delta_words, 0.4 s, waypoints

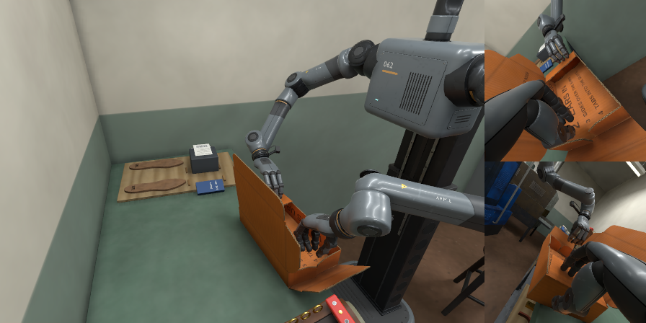R 124 563 783, 12 90 -43, 24 -44 -86, 48, tips 16 15 123, 26 79 125, 6 78 125, -15 79 121. L 199 531 499, -9 100 -2, 52 3 -85, 7, tips 16 -29 123, 24 -51 125, 6 -54 124, -14 -61 120. Base. Camera 1495, 1 48 87, 100 -2 0

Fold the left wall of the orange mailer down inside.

R down 3 away 1 tipaway 0 close 1t500500500i500499499m500498500r500500500 L right 53 up 35 near 39 tipaway 10 ccw 2 open 41t500517500i502473500m500476501r498482501 B500500500
